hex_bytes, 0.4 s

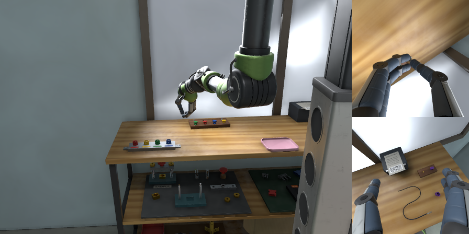R 676 291 1114, 19 71 68, 96 0 -27, 126, tips 0 -75 146, 12 74 147, -12 74 147. L 23 393 1146, -15 90 41, -77 -36 53, 0, tips 0 8 145, 12 -9 147, -12 -6 146. Base. Camera 494, -1 34 94, 100 3 0

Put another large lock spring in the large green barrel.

800800800800800800000800800800800800800800800800C3A86A7499C09C477FFFF800800800800800800800800800800800800
